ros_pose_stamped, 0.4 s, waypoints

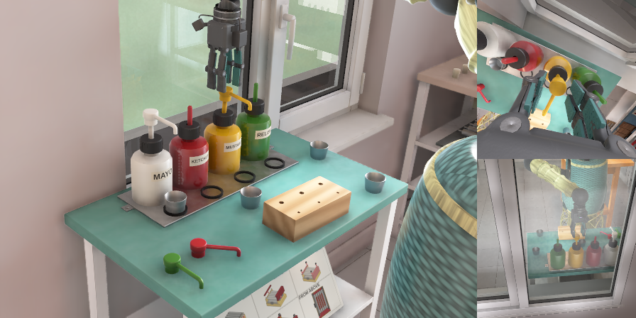R 859 -48 242, 1 0 -100, 32 -95 0, 46. Camera -298 719 751, 72 -51 -46, -56 -83 5
pose: {position: {x: 0.8590, y: -0.0478, z: 0.2422}, orientation: {x: 0.986, y: 0.164, z: 0.004, w: 0.001}}
gripper: {position: 0.0462}

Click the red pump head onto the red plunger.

pose: {position: {x: 0.7995, y: 0.0017, z: 0.2565}, orientation: {x: 0.972, y: 0.234, z: 0.004, w: 0.001}}
gripper: {position: 0.0456}
